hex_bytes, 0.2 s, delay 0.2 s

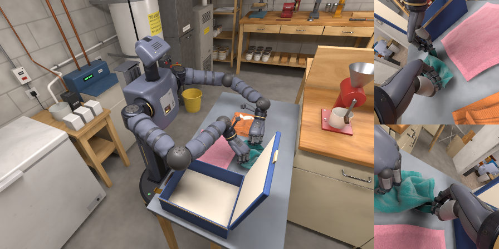R 213 798 649, 2 100 -3, 71 -4 -70, 0, tips 16 41 123, 21 55 125, 4 56 125, -12 51 122, -28 54 109. L 298 812 776, -2 100 -5, 44 5 89, 3, tips 15 -39 123, 21 -57 125, 4 -58 125, -13 -53 122, -28 -55 110. Base. Camera 854, -6 64 77, 100 9 0

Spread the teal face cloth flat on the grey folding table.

7F483675D7E7808767FF48008008008008008008008008008008008008008008007DC7E873E7F07CD744FFF800800800800800800800800800800800800800800800800800800
